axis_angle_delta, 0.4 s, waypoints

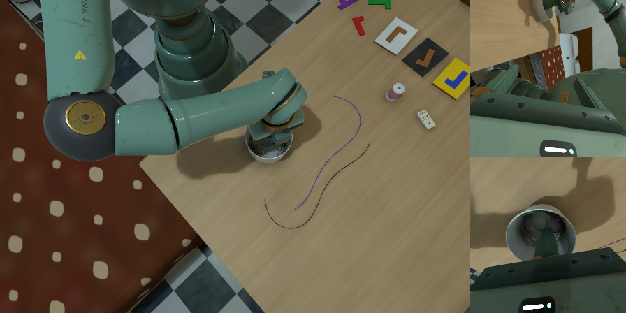R 379 -388 40, 0 0 -100, 82 57 0, 0. L 372 34 191, -37 -82 -43, -61 -14 78, 110. Camera 387 -608 666, -13 23 -96, 97 23 -8

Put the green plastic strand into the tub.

right position: -1.5 -0.8 -0.9; rotation: 0.01 -0.01 -1.00 11.1
left position: 0.0 0.0 0.0
